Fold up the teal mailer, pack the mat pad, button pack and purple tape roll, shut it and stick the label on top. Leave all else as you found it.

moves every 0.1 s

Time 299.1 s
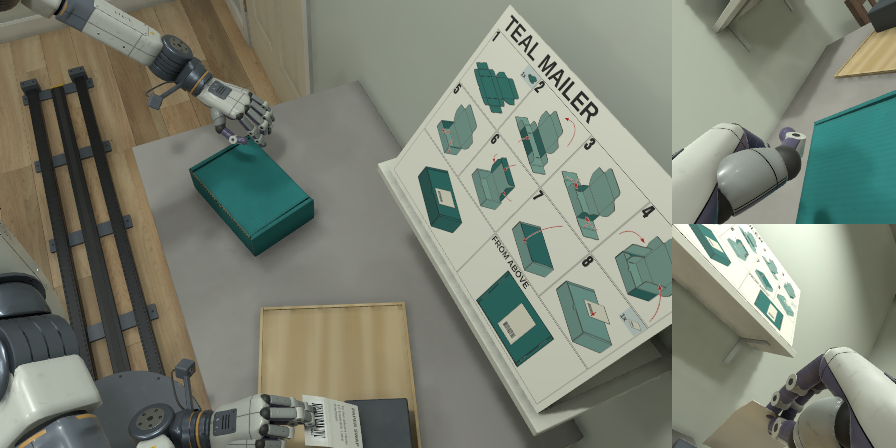C556 R490726317589545504545411502000t515542624i524552626m507554625r490542556l478541551e457683247 L452739469530594486414533539000t546425588i516427629m504440608r487433613l468426603e357649480

Lt473534495i500535498r505548451l513554459
Rt502510496m499494497r500501500 Lt482522495i500510498m501507482l508518467
Lt493509496i500502499m500502493l503502488
Lt496503496i501504499m500501495r500500494l501500495
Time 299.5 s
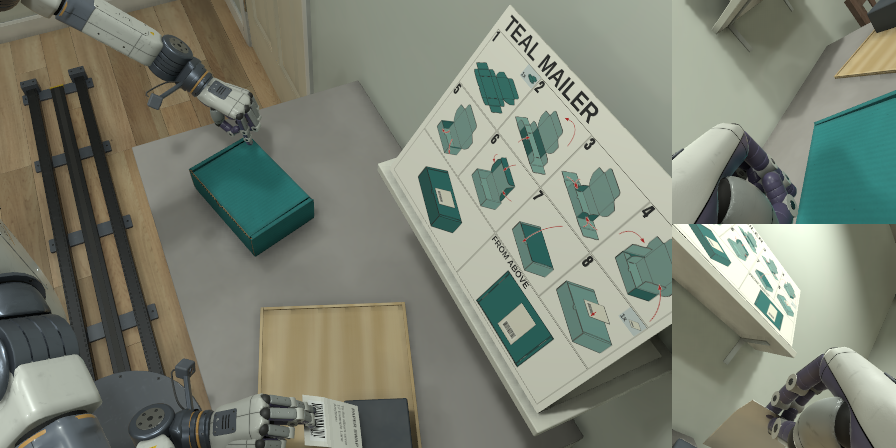C556 R490726317589545504545411502000t515542624i524552626m506554625r490543556l478541551e457683247 L452739469530594486414533539000t524454582i516448626m506456577r490460571l478462564e357649480

R496501512500498500500 Lt497502497i501505499
R490501531500496500500 Lm500500498l500499497
R485500545500494500500
R484500550500492500500
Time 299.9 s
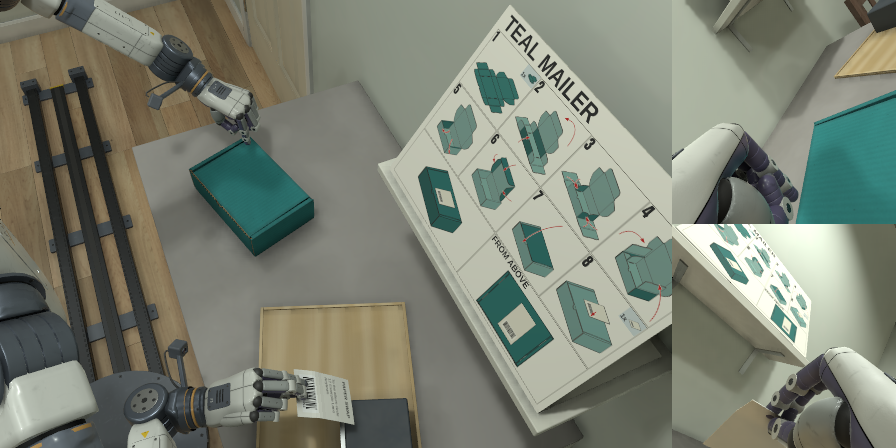C556 R486726330589545509545411505000t515542624i524552626m506553625r490543556l478541551e448696247 L452739469530594486414533539000t521456580i517452625m506457574r490460566l478461560e357649480

R484501551500491500500
R484501551500491500500e484547522
R484501551500491500500e487545527
R485501550501492500500e489541530
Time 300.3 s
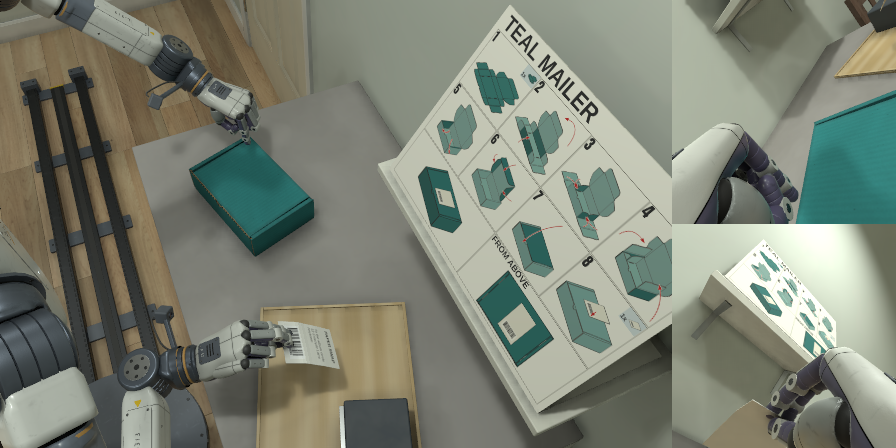C556 R479726351587545519544411510000t515542624i524552626m506553625r490543556l478541551e440717256 L452739469530594486414533539000t521456580i517452625m506457574r490460566l478461560e357649480

R484501550501492500500e489539533
R484500551500491500500
R484501551500491500500
R484501551500491500500
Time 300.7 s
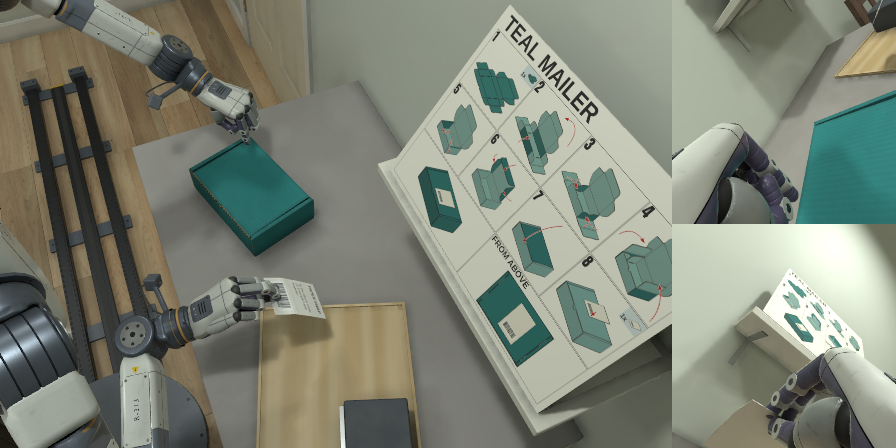C556 R472727372585545528543411515000t515542624i524552626m506553625r490543556l478541551e435732270 L452739469530594486414533539000t521456580i517452625m506457574r490460566l478461560e357649480

R484501550500492500500
R484501551500492500500e497522541
R485501551500492500500
R485501550500491500500
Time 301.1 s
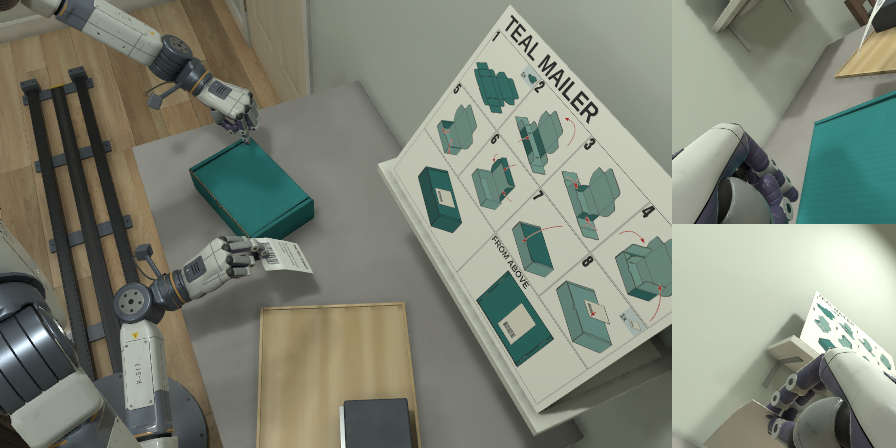C556 R466727393581545537541411519000t515542624i524552626m506553625r490543556l478541551e433742287 L452739469530594486414533539000t521456580i517452625m506457574r490460566l478461560e357649480

R485501550500491500500
R484501550500492500500
R484501549500492501500e498509541
R484501550500492501500e500507541
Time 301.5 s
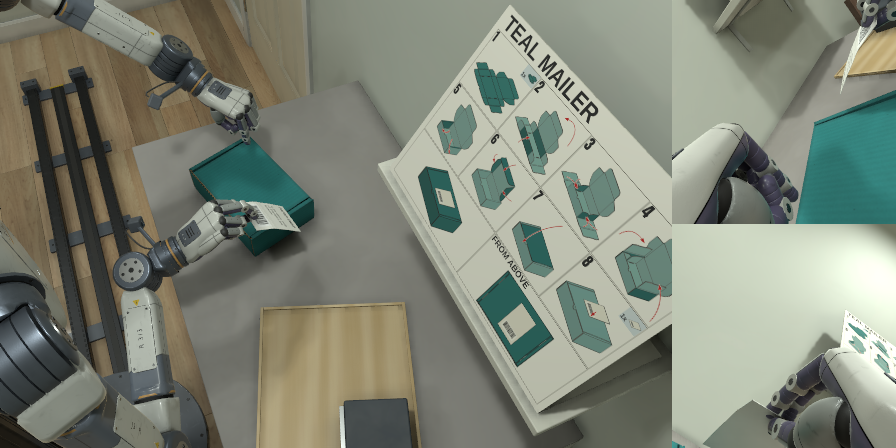C556 R459727413577545545539411524000t515542624i524552626m506553625r490543556l478541551e431747304 L452739469530594486414533539000t521456580i517452625m506457574r490460566l478461560e357649480

R485501550500492500500
R485501550500492500500
R485501548500492500500
R486503546500492500500t502509497
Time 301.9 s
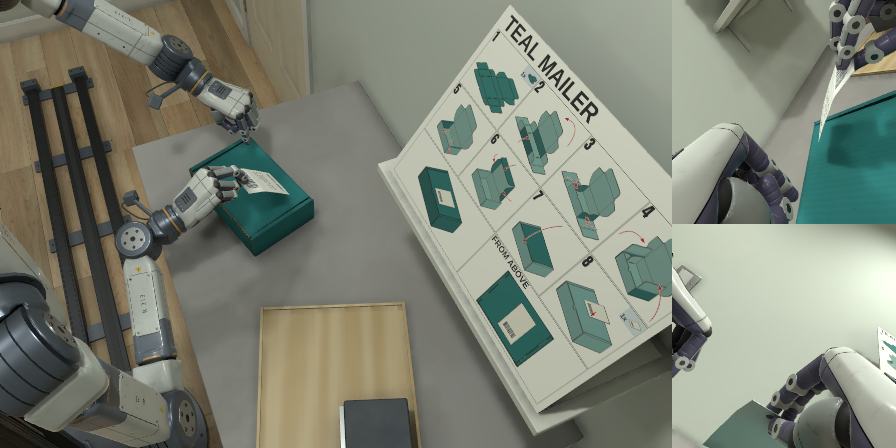C556 R453728434572545553536411528000t515542624i524552626m506553625r490543556l478541551e430748320 L452739469530594486414533539000t521456580i517452625m506457574r490460566l478461560e357649480

R490509535500494501500
R497517520
R500517508
R501510502500499500500
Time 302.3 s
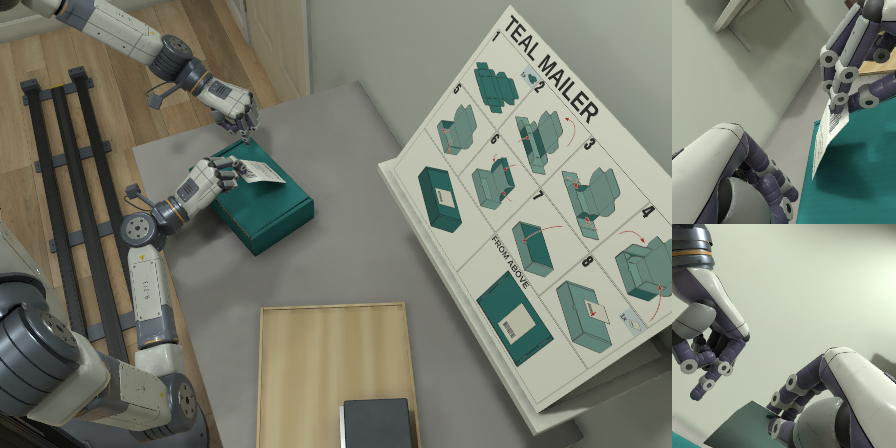C556 R451734442569546556535411529000t515542624i524552626m506553625r490543556l478541551e429748327 L452739469530594486414533539000t521456580i517452625m506457574r490460566l478461560e357649480

hold
hold
hold
R503505503500497500500
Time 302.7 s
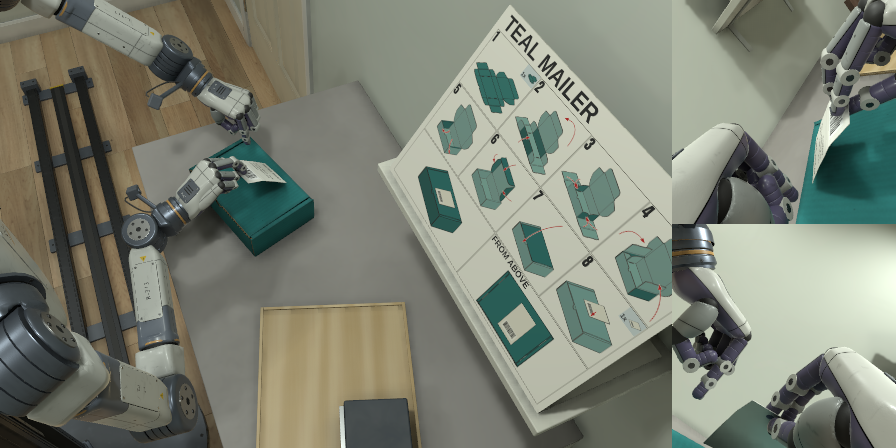C556 R451734442569546557535411529000t515542624i524552626m506553625r490543556l478541551e429748327 L452739469530594486414533539000t521456580i517452625m506457574r490460566l478461560e357649480

R506510505500495500500e513497497
R504512503500496500500e511497497
R499512500 L502501498
R495513496 L508504491e505507500
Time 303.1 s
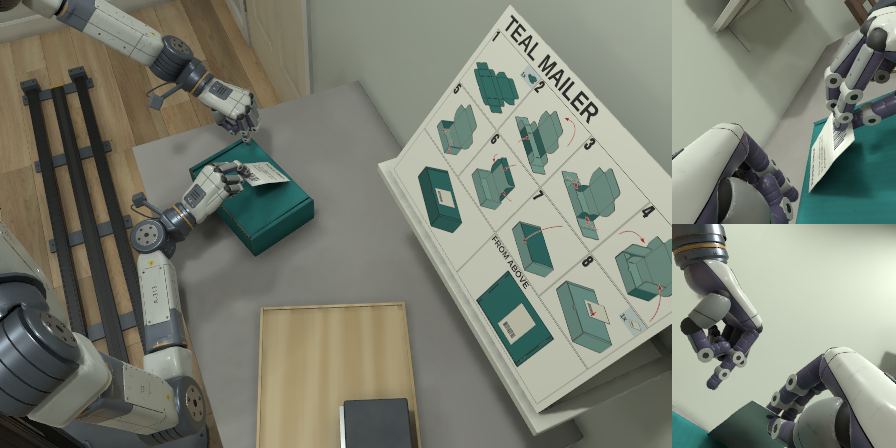C556 R452739443566546560534411531000t515542624i524552626m506553625r490543556l478541551e432747326 L453739468530594486414533539000t521456580i517452625m506457574r490460566l478461560e357649480

R493514494 L515507482e508514500
R494515494 L520510477e512518499
R495516495 L521510476e516516497
R495516496 L521510477500501500500e518513495
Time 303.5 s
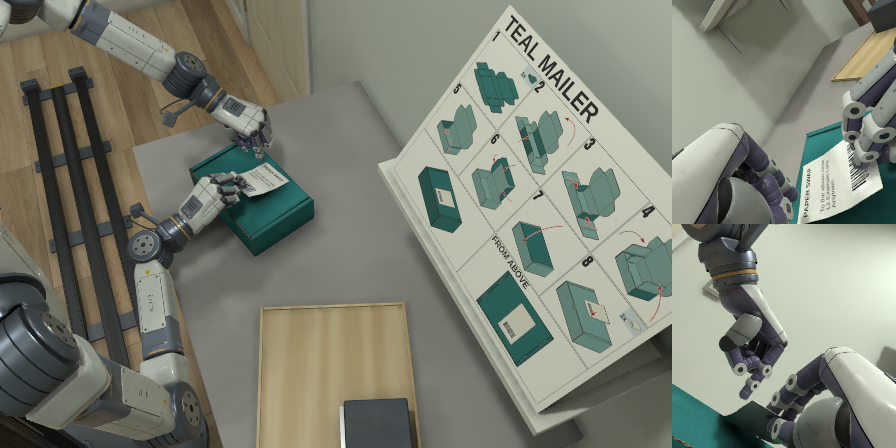C556 R450745441566546560534411531000t515542624i524552626m506553625r490543556l478541551e431747324 L461743459530594486414533539000t521456580i517452625m506457574r490460566l478461560e362655479

R495515496 L519510478e516513495
R497509498 L512513485
L504516495
L500516499
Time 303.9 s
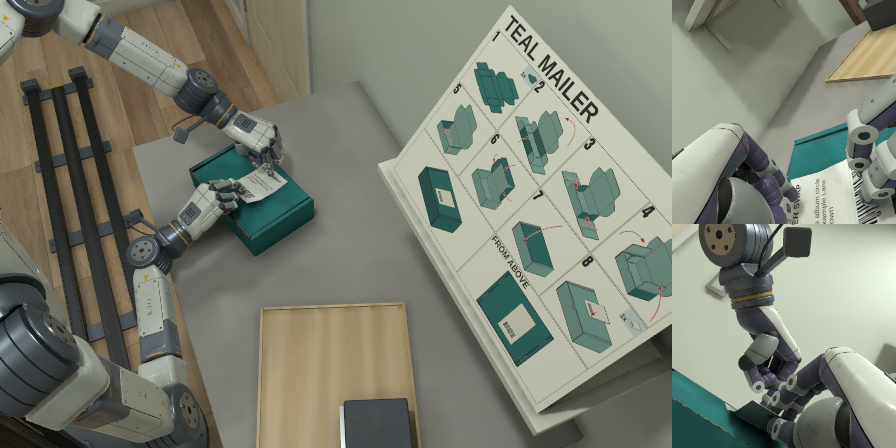C556 R449748440566546560534411531000t515542624i524552626m506553625r490543556l478541551e430748323 L465749454530594486415533540000t521456580i517452625m506457574r490460566l478461560e367661478

R500500500 L500512501
L500508501
L499506499
L496505496i500501500
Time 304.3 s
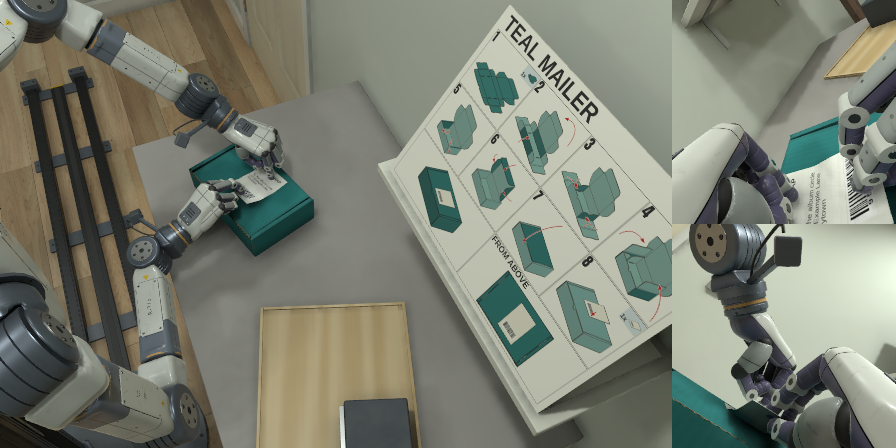C556 R448748440566546560534411531000t516541624i524552626m506553624r490543556l478541551e430747323 L465751454530594486415533540000t521456580i517452625m506457574r490460566l478461560e367664478

L492505493
L489505490
L487504490
L490504493
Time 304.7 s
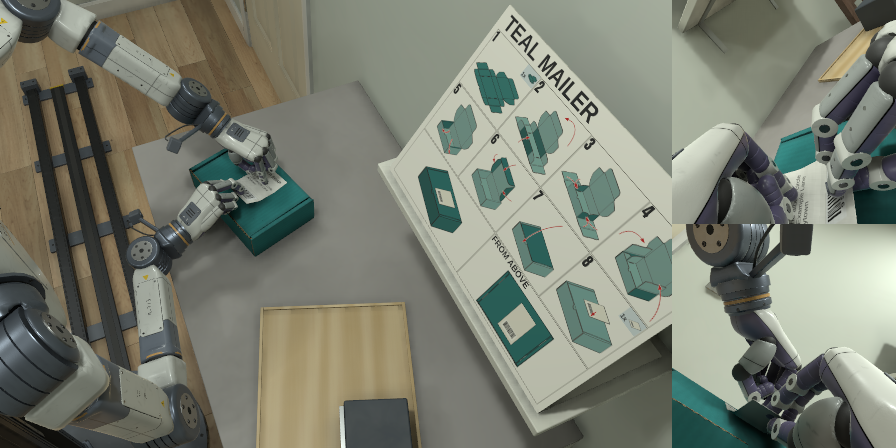C556 R448748440566546560534411531000t516541624i524552626m506553624r490543556l478541551e430747323 L461752451531594486415534540000t521456580i517451625m506457574r490460566l478461560e364665479

hold
Li500503499
hold
hold
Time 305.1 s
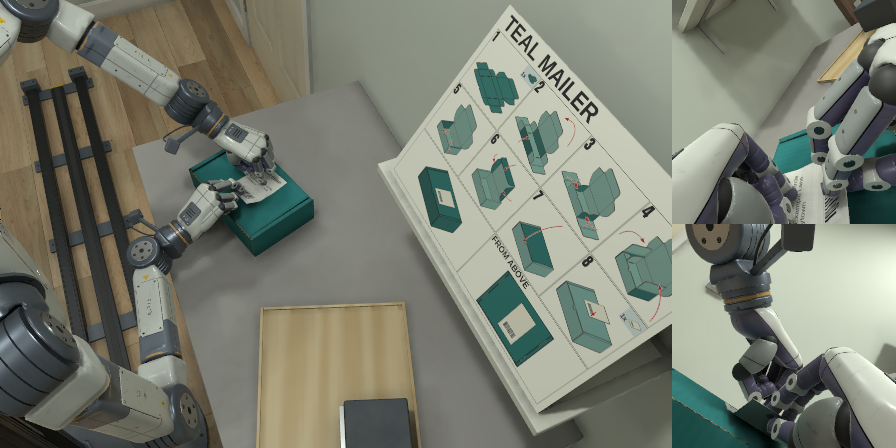C556 R448748440566546560534411531000t516541624i524552626m506553624r490543556l478541551e430748323 L461751451531594486415534540000t521456580i517451625m506457574r490460566l478461560e363665479

Rt501505499i499496499m500498499 Li501504499
Rt499500500i500499500m500499500
Rt500498500i500502500m500502500
Rt500496500i501507501m500504500 Li501505498
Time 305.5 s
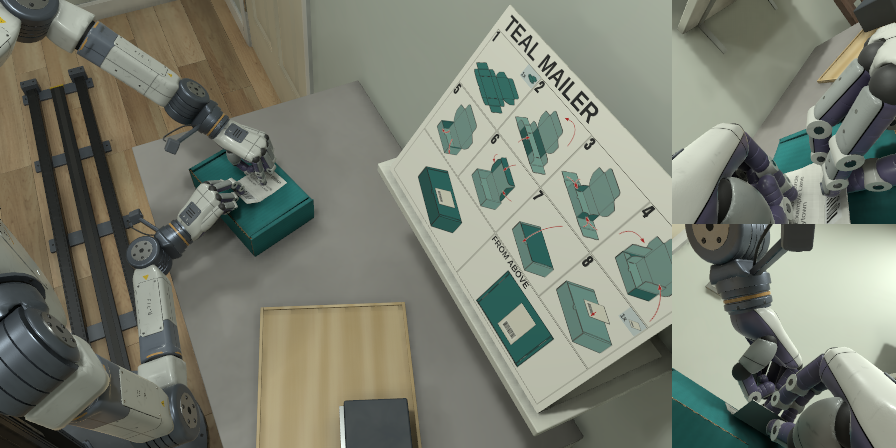C556 R448748440566546560534411531000t516540624i525553626m506554625r490543556l478541551e430748323 L461751451531594486415534540000t521456580i517450625m506457574r490460566l478461560e363665479

Rt500490500i501512500m500511500r500499502l500499501
Rt500489499i499510499m500508500r500499504l500499504
Rt499490499l500499503 Li500504499
Rt499493500i499502500m500502501r500499506l501499505
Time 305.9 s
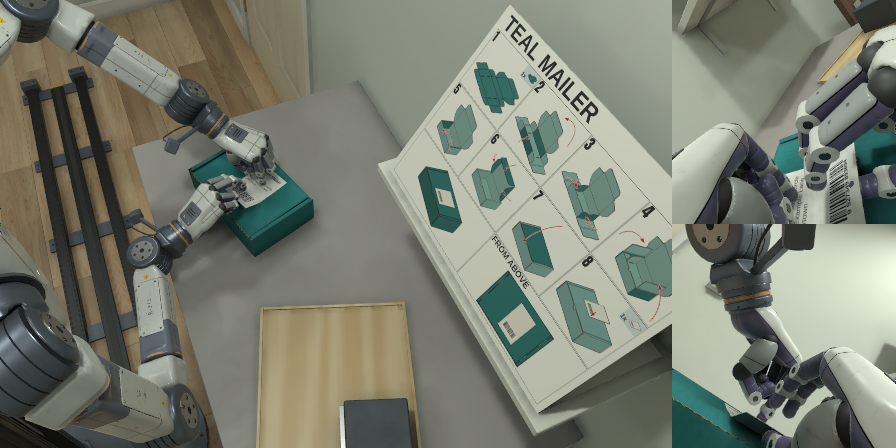C556 R449748440566546560534411531020t516528624i524564625m506563625r490542560l478540555e430747323 L461751451531594486415534540000t521456580i517452625m506457574r490460566l478461560e363665479

Rt499496500l501499504 Li500504499
Rr500499505l501499504 Li501505498
Rt499498500r500500502
Rr500500502 Li500503499
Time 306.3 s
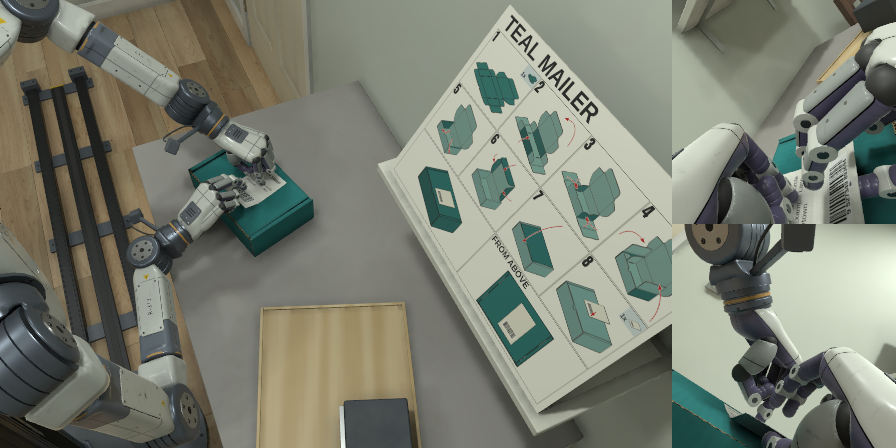C556 R449748440566546560534411531021t516528624i524564626m506564626r490541565l479539559e430747323 L461752450531594486415534540000t521456580i517454624m506457574r490460566l478461560e363665479

R499501500 L497504499i500504499
R498500499t498499501 L494504497i500502499
R498500498 L492504494
R498499498 L491505493
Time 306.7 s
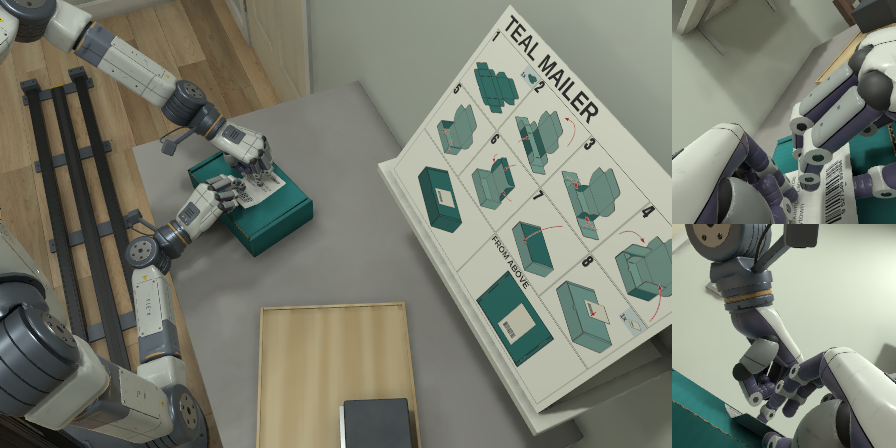C556 R448748440566546560534411531021t515528624i524564626m506564626r490541566l479539559e430748322 L459751449531594486415534540000t521456580i517453624m506457574r490460566l478461560e361665480

R498499498t499499501 L491505493i500503499
R498499498t499500501 L492505494
R498499498t500501500 L493505494
Li500503499
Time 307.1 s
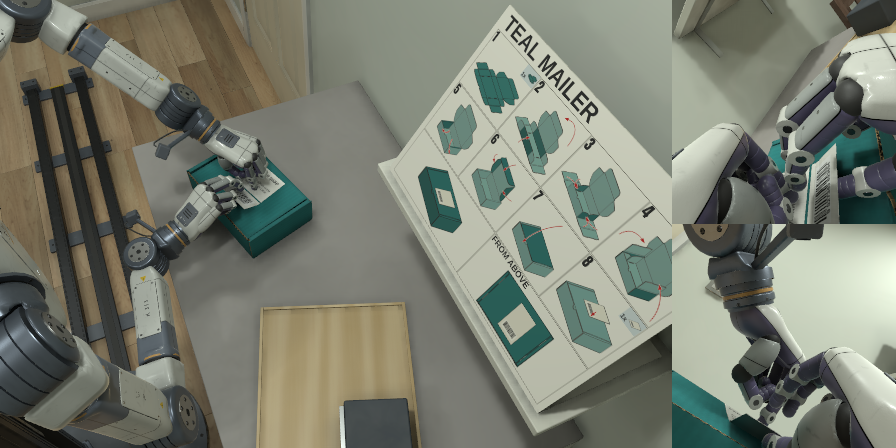C556 R447748439566546560534411531022t514527625i524564626m506564626r490541566l479539559e430748322 L457752447531594486415534540000t521456580i517453624m506457574r490460566l478461560e359666481

Rt500502499
Rt500502499
Rt500503499 Li500502499
hold
